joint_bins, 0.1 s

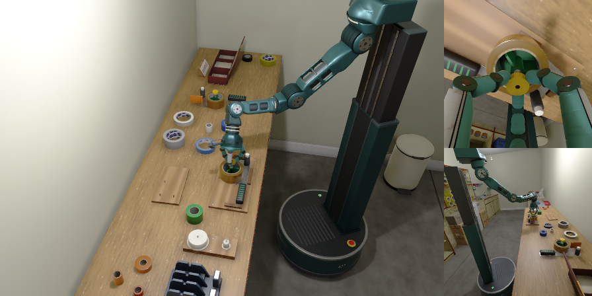R joints 0 41 53 35 -78 115, 622 62 106, -3 -2 -100, -46 -89 3, 26, tips 0 -20 152, 18 10 152, -19 11 152. Torso joints 811. Base. Camera 1043 1261 1290, -23 -72 -66, -96 29 1

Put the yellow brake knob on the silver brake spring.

125 122 139 112 139 163 19 128 128 128 128 128 128 128 128 128 128 128 128 128
